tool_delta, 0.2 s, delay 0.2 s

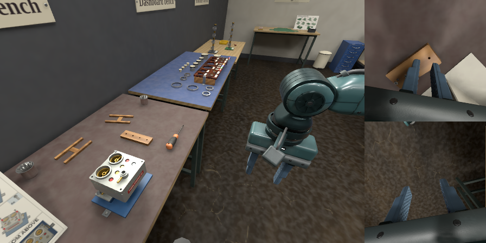R 189 327 235, -1 100 0, -90 -1 43, 50. L -634 525 259, 0 100 0, 100 0 8, 20. Base. Head 0 37. Camera 591, 0 60 80, 100 0 0

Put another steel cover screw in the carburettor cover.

R500500500 L483490501500500500500 B500500500
